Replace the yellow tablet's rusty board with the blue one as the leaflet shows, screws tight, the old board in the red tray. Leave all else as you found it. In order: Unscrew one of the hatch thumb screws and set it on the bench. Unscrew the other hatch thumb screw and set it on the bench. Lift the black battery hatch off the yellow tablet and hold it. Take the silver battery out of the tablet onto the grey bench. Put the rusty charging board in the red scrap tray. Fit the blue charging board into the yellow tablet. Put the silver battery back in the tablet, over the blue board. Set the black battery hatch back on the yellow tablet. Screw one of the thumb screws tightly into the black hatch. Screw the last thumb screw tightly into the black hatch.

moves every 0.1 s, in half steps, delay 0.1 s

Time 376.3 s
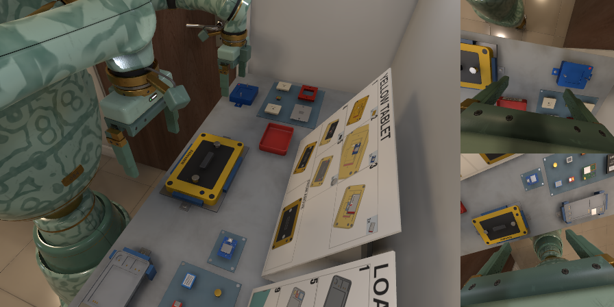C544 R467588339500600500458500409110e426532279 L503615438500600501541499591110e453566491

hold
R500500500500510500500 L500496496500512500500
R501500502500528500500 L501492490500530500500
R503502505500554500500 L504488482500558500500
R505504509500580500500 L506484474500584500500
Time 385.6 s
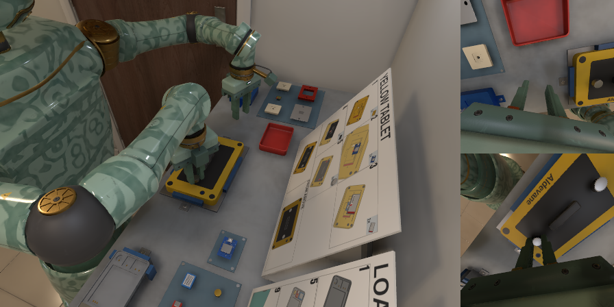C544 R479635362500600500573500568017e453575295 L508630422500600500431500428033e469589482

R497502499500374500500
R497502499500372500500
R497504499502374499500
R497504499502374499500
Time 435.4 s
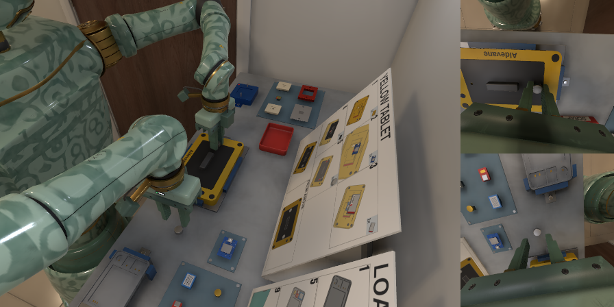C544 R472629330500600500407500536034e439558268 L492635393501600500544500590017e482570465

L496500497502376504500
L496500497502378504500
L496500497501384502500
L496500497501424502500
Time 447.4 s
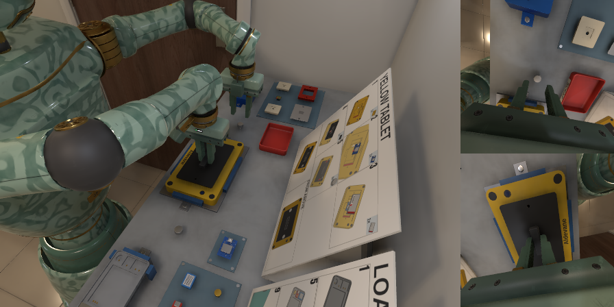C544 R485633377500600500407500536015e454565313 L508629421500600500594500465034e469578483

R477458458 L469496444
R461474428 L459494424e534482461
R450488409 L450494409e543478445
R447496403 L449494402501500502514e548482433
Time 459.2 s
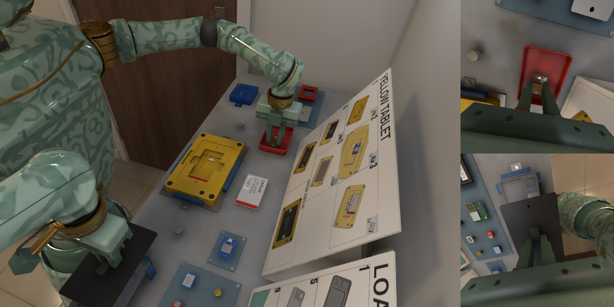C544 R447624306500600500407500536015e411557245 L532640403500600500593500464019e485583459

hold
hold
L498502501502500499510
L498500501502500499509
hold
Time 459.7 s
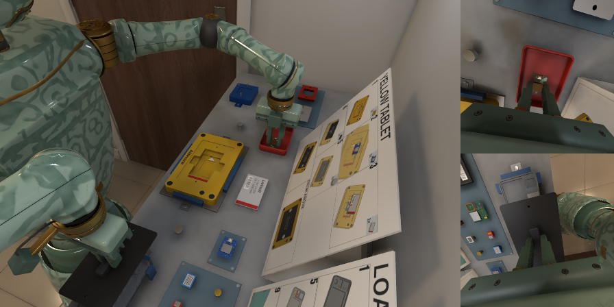C544 R447624306500600500407500536015e411557245 L532641403500600500593500464027e485583459

L500498500
L500490500
L499476498
L496456493
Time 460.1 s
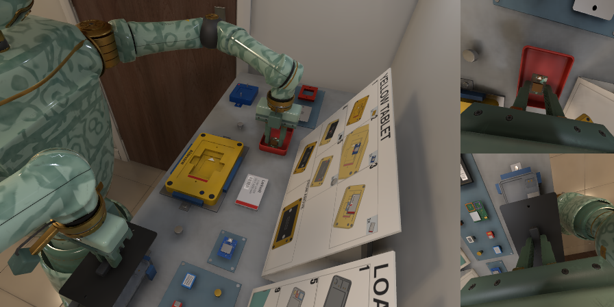C544 R447624306500600500407500536015e411557245 L532640403500600501593500464028e485583459

L490438482500500500497
L481444458
L470468428
L462490405
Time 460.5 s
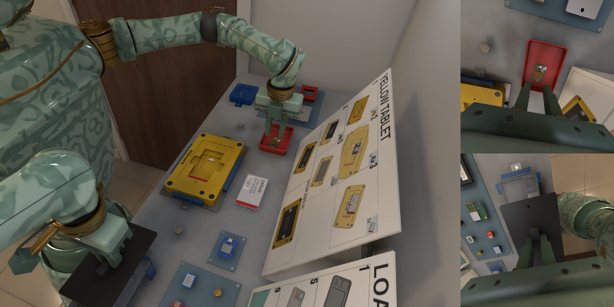C544 R447624306500600500407500536015e411557245 L530630399501600500593500464025e486578457

L459496399
L459496399
L460496401
L460496401498500501500
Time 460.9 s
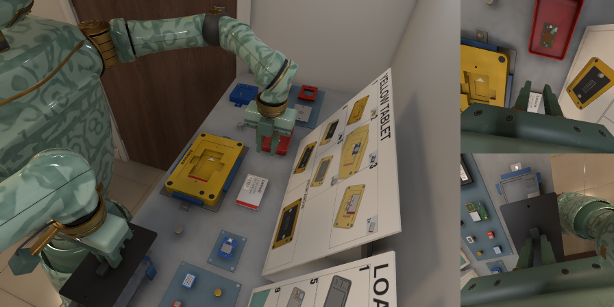C544 R447624306500600500407500536015e411557245 L522629378501600501593500464025e490576444

L459498399
L459498399
L459496399500500500500
L460496401
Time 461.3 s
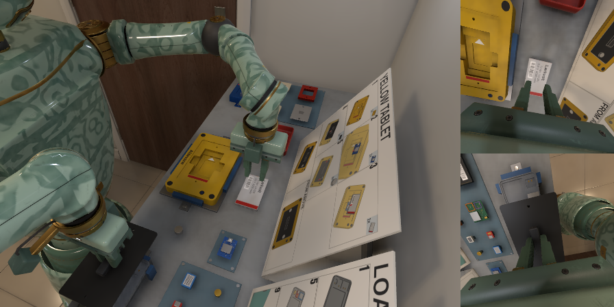C544 R447624306500600500407500536015e411557245 L514628357500600500593500464025e492574427

L459498399
L460498401
L460498401
L463502406
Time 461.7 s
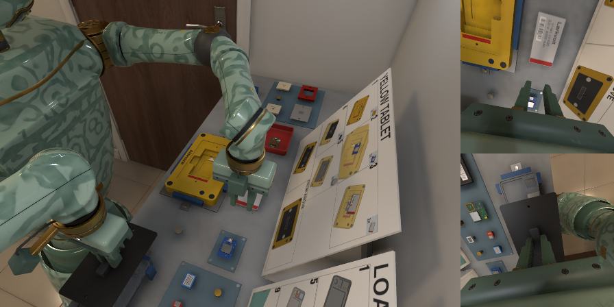C544 R447624306500600500407500536015e411557245 L506628337500600501593500464025e489573407

L466510416
L476520440498500501500
L488526470
L498524492
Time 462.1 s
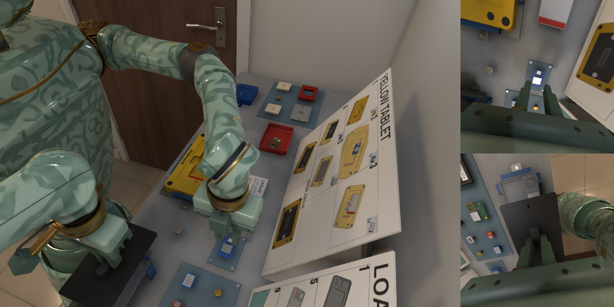C544 R447624306500600500407500536015e411557245 L499630319500600501593500464025e483575390

hold
L500502500
hold
hold
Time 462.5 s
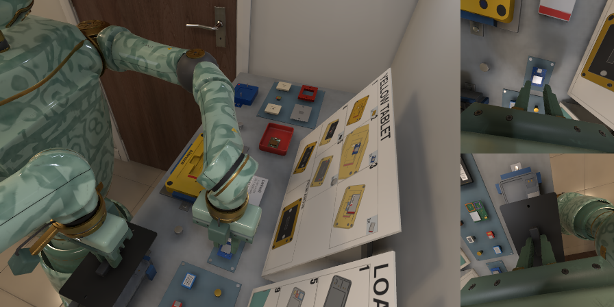C544 R447624306500600500407500536015e411557245 L499633318500600500593500464025e482577389

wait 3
L500508504
L499516507
L499522507
L498522505
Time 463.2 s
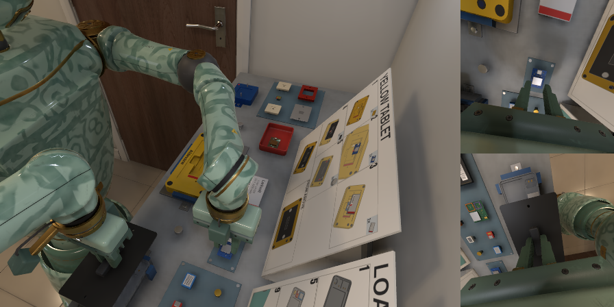C544 R447624306500600500407500536015e411557245 L499635319500600500593500464025e483578390

L497518504500502500500
L499514503
L500508500
hold
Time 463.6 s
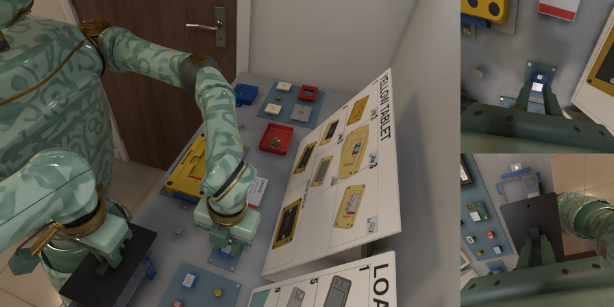C544 R447624306500600500407500536015e411557245 L499639319500600500593500463025e483581391

hold
hold
hold
L498500501500500500491
hold
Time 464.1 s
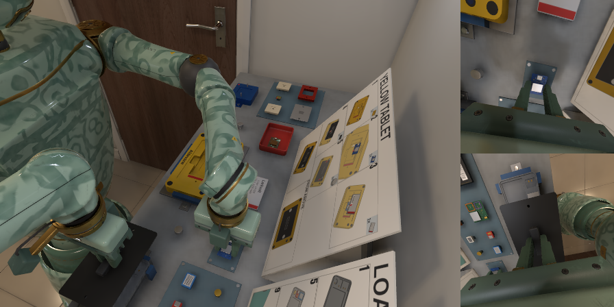C544 R447624306500600500407500536015e411557245 L499639319500600500593500463025e483581390

hold
hold
L498492501
L498476501
L498462513
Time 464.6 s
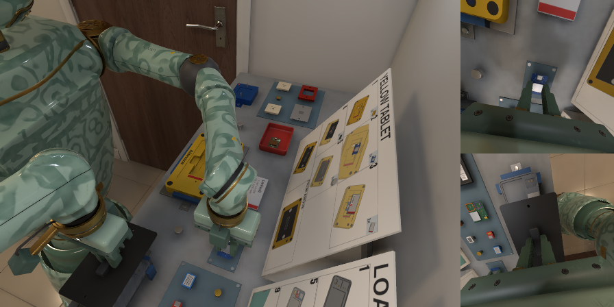C544 R447624306500600500407500536015e411557245 L499639319500600500593500463019e483581390

L493458533
L484468563
L479482591
L473492608e533478610
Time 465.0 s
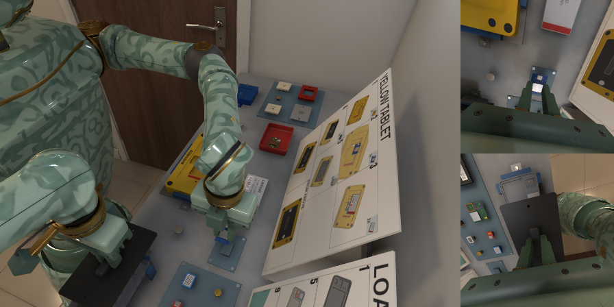C544 R447624306500600500407500536015e411557245 L497632326501600500593499464019e487576398

L471496614
L472498616
L472498616
L471496614503500501500
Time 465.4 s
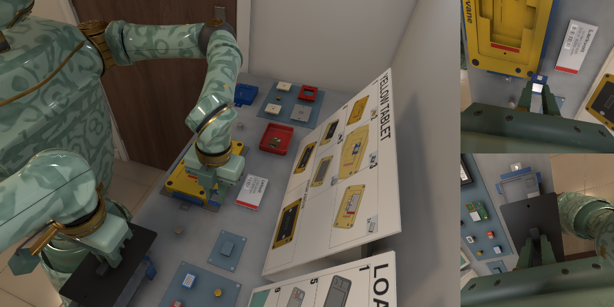C544 R447624306500600500407500536015e411557245 L492631348501600499593499464019e492572422

L471496614
L475504600
L481516581
L488526552
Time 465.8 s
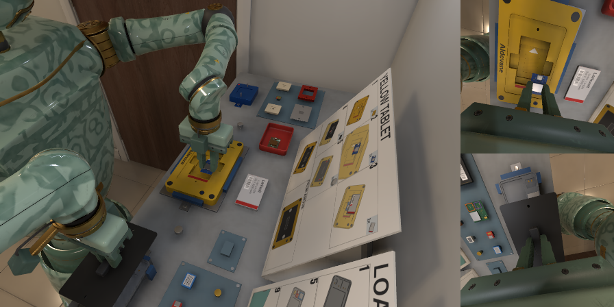C544 R447624306500600500407500536015e411557245 L487631370501600499593499464019e490571443

L493532524
L497526506
L498514501
hold
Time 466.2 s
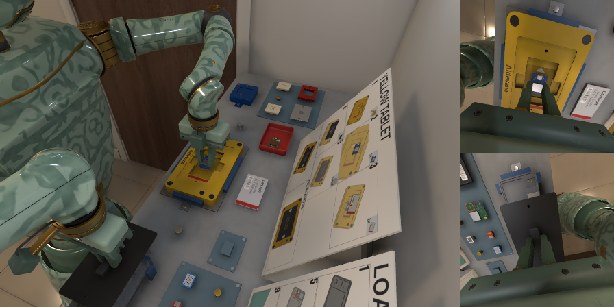C544 R447624306500600500407500536015e411557245 L485636377500600500593500464019e489575450

hold
hold
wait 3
L498504501506502503500
L496508502511502508500
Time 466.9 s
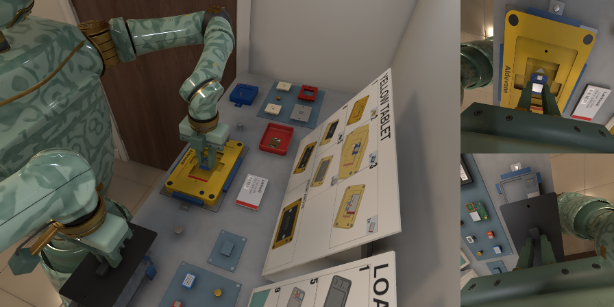C544 R447624306500600500407500536015e411557245 L485637377500600500593500464019e489575450

L496508502510502506500
L498506501
L498504501
L500502500
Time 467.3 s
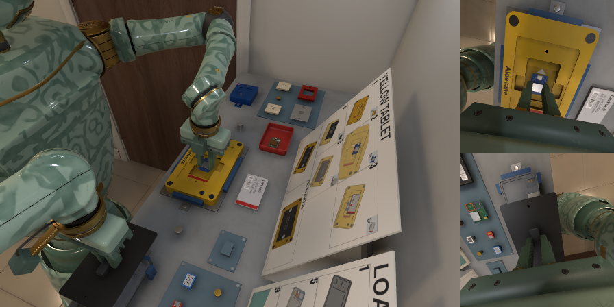C544 R447624306500600500407500536015e411557245 L485639377497600506593505462019e490575447

L501500497
L502500495
hold
L501500497497500499500
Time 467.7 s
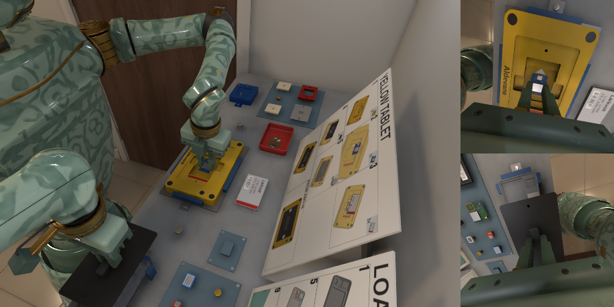C544 R447624306500600500407500536015e411557245 L485639377497600506593505463019e490575446

L501500497495500498500
L499500498493500495500
L500500500493500495500
L498500501493500495500
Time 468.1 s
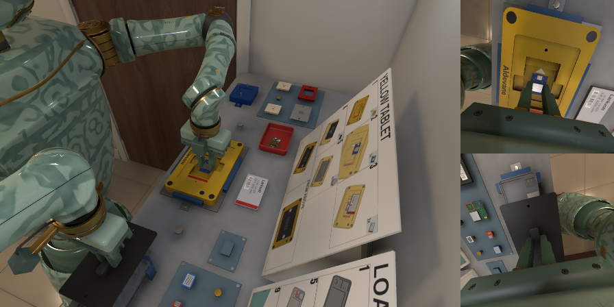C544 R447624306500600500407500536015e411557245 L485639377498600503593503463019e490576447

L498500501
L498500501499500498510
L498500501500500500508
hold
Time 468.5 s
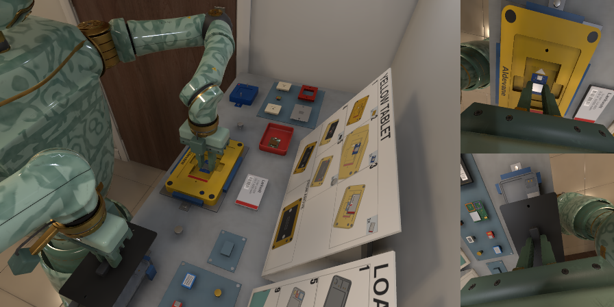C544 R447624306500600500407500536015e411557245 L485639377500600500593500462024e489577449

hold
hold
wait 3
L500486500
L502470499500500500510
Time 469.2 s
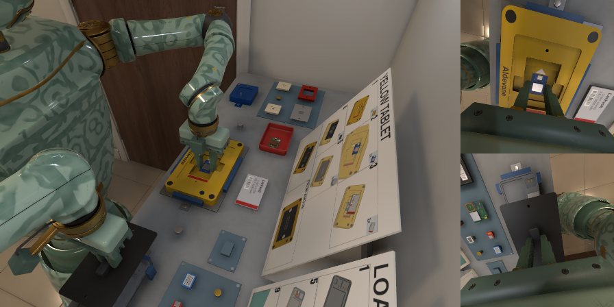C544 R447624306500600500407500536015e411557245 L485639377500600500593500462027e489577449

L513456491
L531452481500500500520
L556466465
L576486452500498500512
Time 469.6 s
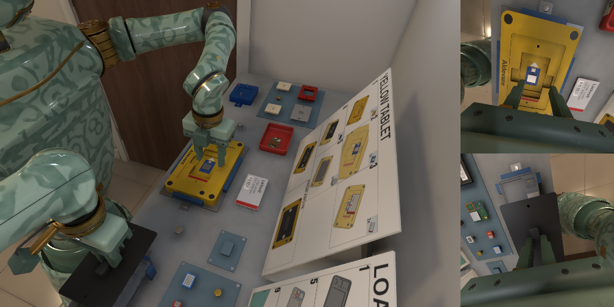C544 R447624306500600500407500536015e411557245 L490631374500600500593500463049e489572448

L587498446
L589502447500498500509
L581508451
L565518460
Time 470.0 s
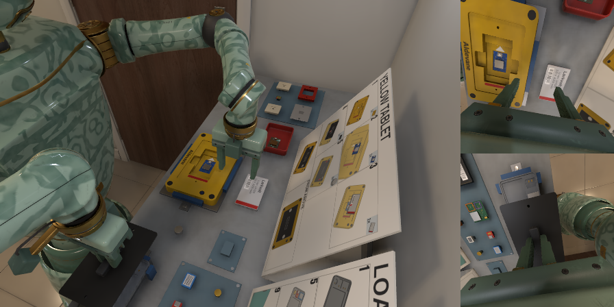C544 R447624306500600500407500536015e411557245 L507630364499600501593501464070e492573436

L541524475
L518528490
L504518498
hold
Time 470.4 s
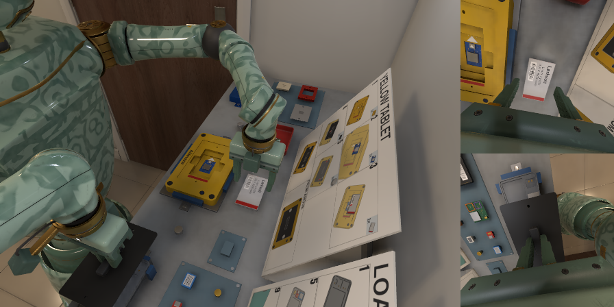C544 R447624306500600500407500536015e411557245 L514635359499600501593501464070e492577428

L499500498499500498500
hold
hold
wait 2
L498512501
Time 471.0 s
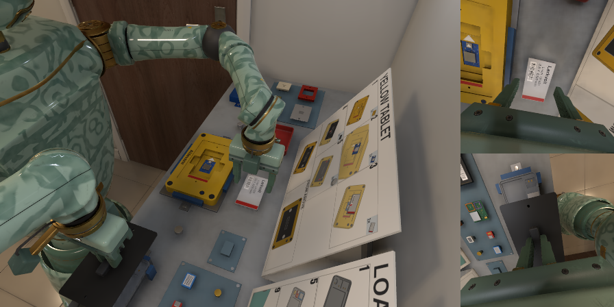C544 R447624306500600500407500536015e411557245 L514636359500600500593500464070e492578428

L498526501500498500500
L500532500
L500528500
L498516501
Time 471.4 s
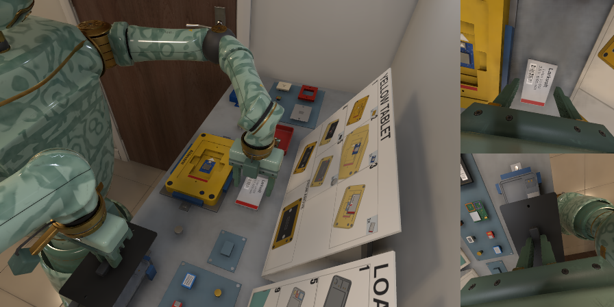C544 R447624306500600500407500536015e411557245 L514640359500600500593500464070e492580428

hold
hold
hold
L500498500500500500482
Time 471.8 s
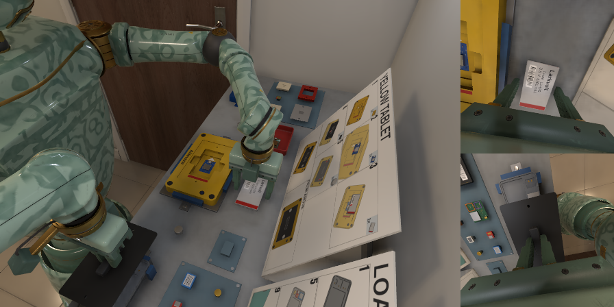C544 R447624306500600500407500536015e411557245 L514642359500600500593500464070e492582428

hold
hold
hold
L498490501
L498476501
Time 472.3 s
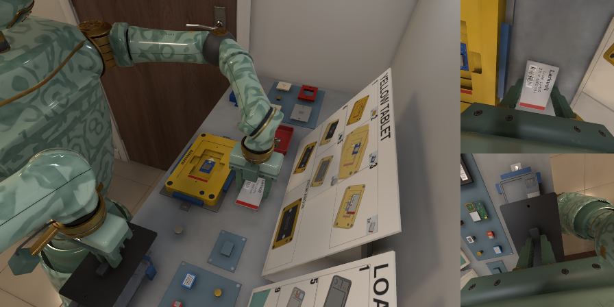C544 R447624306500600500407500536015e411557245 L514642359500600500593500464056e492582428

L495456503
L487440509
L464444522
L436468542
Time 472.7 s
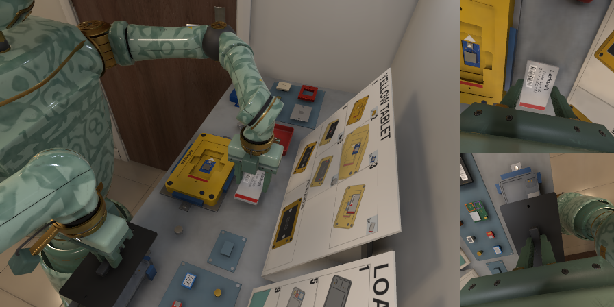C544 R447624306500600500407500536015e411557245 L513634360500600500593500464056e492577429

L415488558
L407494564
L410496560
L417500552
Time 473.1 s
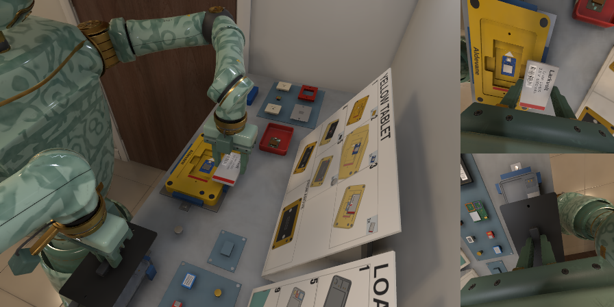C544 R447624306500600500407500536015e411557245 L498630370501600500593499464056e491572442

L438508541
L465520524
L486522508
L496512500
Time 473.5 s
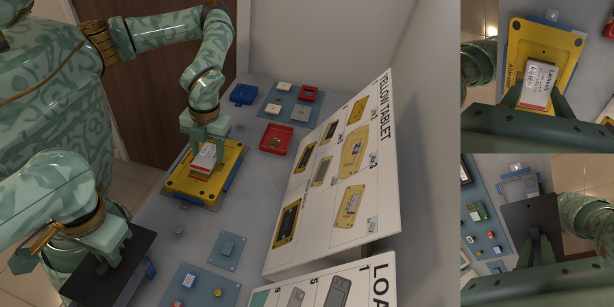C544 R447624306500600500407500536015e411557245 L486632378500600500593499464056e488572451

L498502501
hold
hold
hold
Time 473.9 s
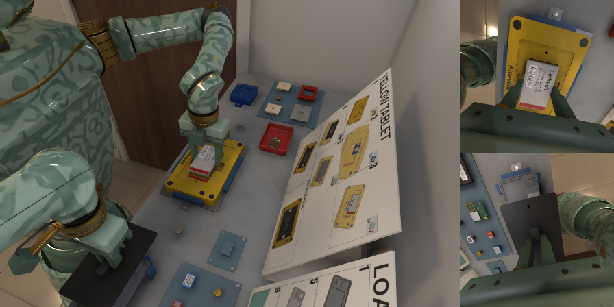C544 R447624306500600500407500536015e411557245 L485634378500600500593500464056e488573451

hold
hold
L499502503508500507500
L498506505514500513500
L499508503512500509500
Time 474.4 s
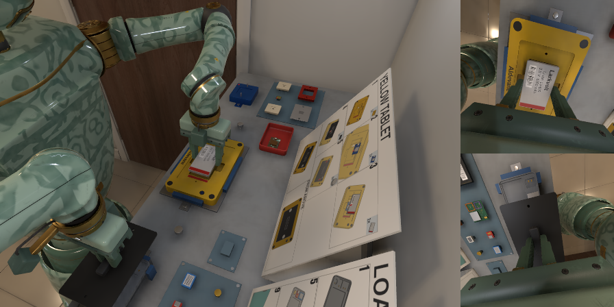C544 R447624306500600500407500536015e411557245 L485634378497600503593504465056e489573450

L501506502
L499502498
L500500496
L502500495
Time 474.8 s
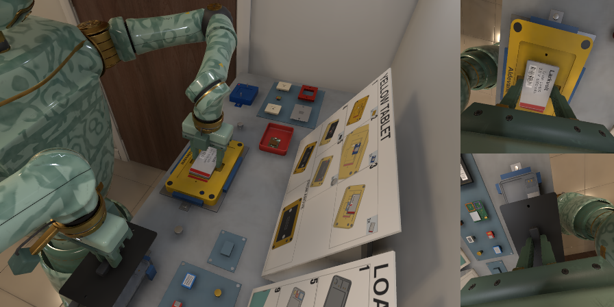C544 R447624306500600500407500536015e411557245 L486636378494600507593508465056e489573447

hold
L499500498496500497500
L499502498493500495500
L500502500492500493500
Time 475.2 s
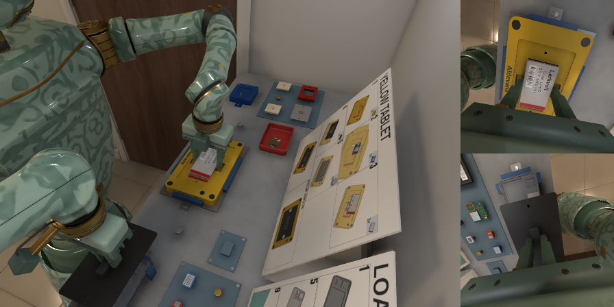C544 R447624306500600500407500536015e411557245 L486636378495600506593506465056e490573447

L500502500492500493500
L500502500
L498502501495500496500
hold
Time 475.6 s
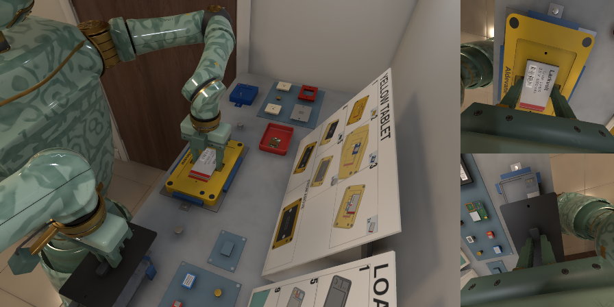C544 R447624306500600500407500536015e411557245 L486637378499600501593501464056e489575450

hold
hold
L498502501
L499504503
L499504503
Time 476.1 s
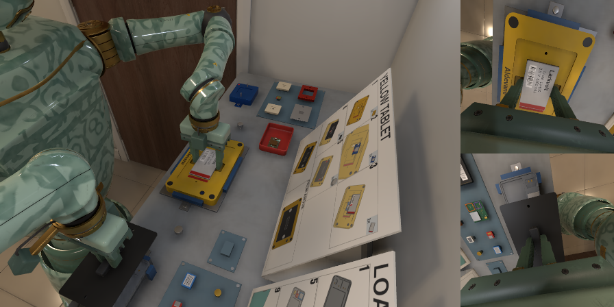C544 R447624306500600500407500536015e411557245 L486637378500600500593500464056e489575450

L498502501
L498502501
L498500501500500500510
L498500501500500500508
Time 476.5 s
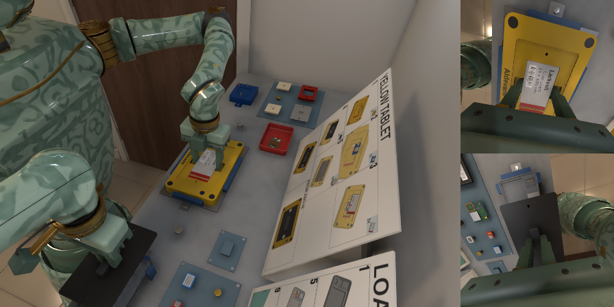C544 R447624306500600500407500536015e411557245 L486638378500600500593500464056e489576451

L500498500
hold
hold
hold
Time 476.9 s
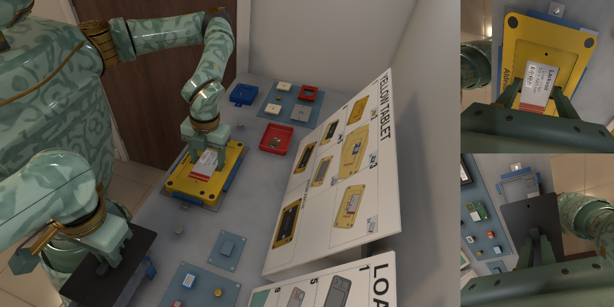C544 R447624306500600500407500536015e411557245 L486638378500600500593500464066e489576451

hold
hold
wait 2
L498484501
R499498503 L500466504500492500500
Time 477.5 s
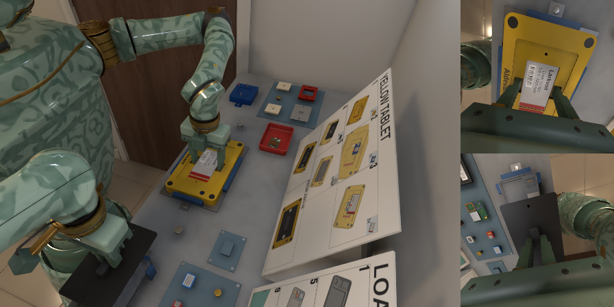C544 R447624306500600500407500536015e411557245 L486638378500600500593500464064e489576451

R506498515 L507454517500458500500
R515500533 L517456536503422501489
R530502559 L532474562503398501500
R544500581 L543494583501392502500
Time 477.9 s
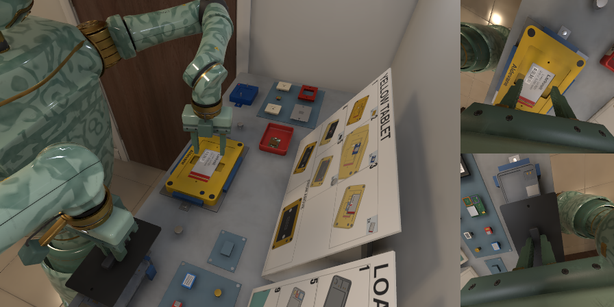C544 R449625311500600500407500536015e414556247 L488629383500600500600500501053e487569454

R550500596 L549506594501388502500
R553500601 L550508596503388501481
R552502604 L549506594503388501500
R554502603 L548506592503390501500
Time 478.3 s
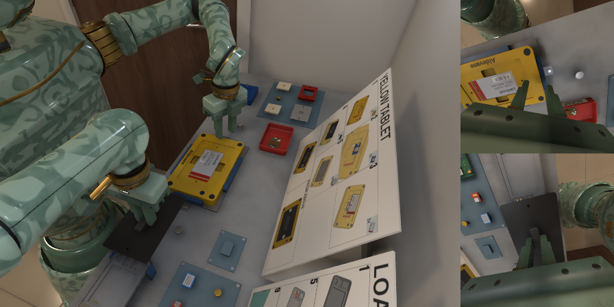C544 R460625330500600499406500535015e432556262 L498630403500600500569500572034e479567470

R554502603 L546510589503392501500
R554502603 L540514578503402501500
R554502603 L525520550502424499500
R554500603 L510524522502448499500
